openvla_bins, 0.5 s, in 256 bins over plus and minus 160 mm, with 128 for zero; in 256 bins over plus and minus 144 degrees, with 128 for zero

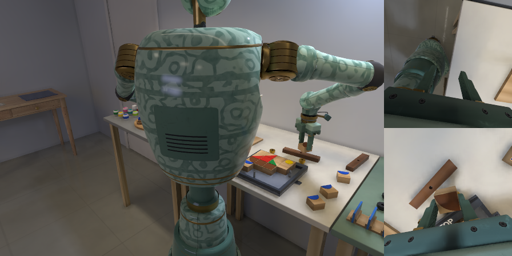R 523 80 1175, 5 92 38, 28 36 -89, 43. L -16 84 1217, 4 92 39, 77 -28 58, 49. Base. Camera 628, -4 -92 -38

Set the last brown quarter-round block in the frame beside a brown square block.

76 148 86 126 90 113 77 128 128 128 128 128 128 115 128 128 128
